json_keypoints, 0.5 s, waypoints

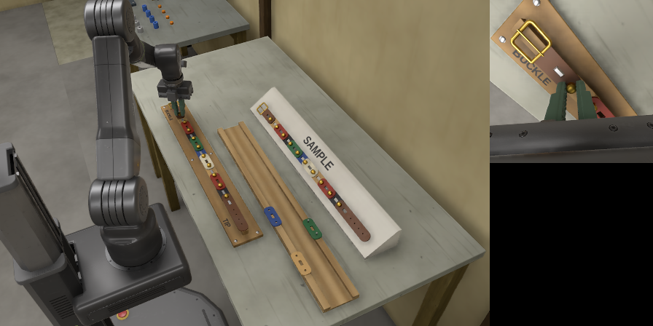R 345 475 51, 0 0 -100, 82 -57 0, 13. Base. Camera 83 -791 1020, 26 67 -70, 91 -41 -5
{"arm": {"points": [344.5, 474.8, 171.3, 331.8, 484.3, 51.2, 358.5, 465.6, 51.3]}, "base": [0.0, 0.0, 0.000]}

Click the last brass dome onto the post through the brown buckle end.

{"arm": {"points": [344.0, 474.7, 158.3, 336.3, 480.9, 38.2, 353.0, 469.2, 38.3]}, "base": [0.0, 0.1, 0.000]}
